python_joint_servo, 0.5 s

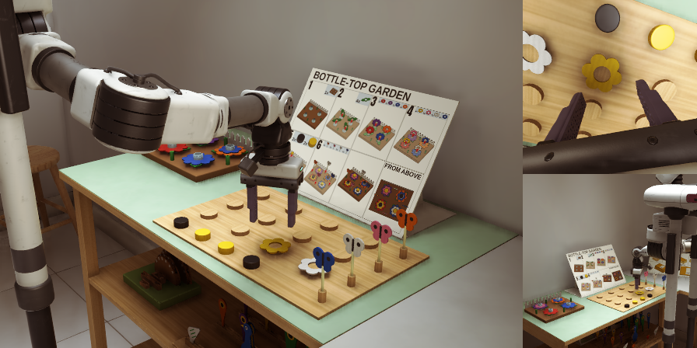R joints 105 83 -104 114 -103 80 -9, 534 -323 70, 0 -1 -100, -34 94 -1, 65. Torso joints 684. Base. Camera -360 -993 601, 73 57 -37, 61 -79 0
arm.servo_j([1.834, 1.453, -1.817, 1.991, -1.795, 1.395, -0.153])
arm.gripper.move(0.065)
torso.move(0.684)
base.move(0.000, 0.000, 0.000)

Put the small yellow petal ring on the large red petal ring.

arm.servo_j([1.857, 1.437, -1.856, 1.963, -1.824, 1.363, -0.192])
